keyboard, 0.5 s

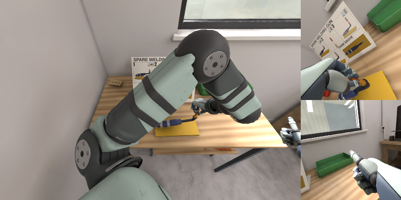R 463 417 209, -46 51 73, 82 -7 57, 0, tips 55 80 67, 19 34 50, 5 31 48, -10 29 45. L 235 481 340, 1 100 0, 43 0 -90, 3, tips 13 -31 105, 20 -46 106, 5 -48 105, -8 -34 55. Base. Head 52 49. Camera 1487, 0 75 66, 100 0 0

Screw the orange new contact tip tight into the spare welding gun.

L> r1 i1 e54 x3 thumb 0 -4 -2 index 0 1 -1 middle 0 3 -1 ring 0 0 -3
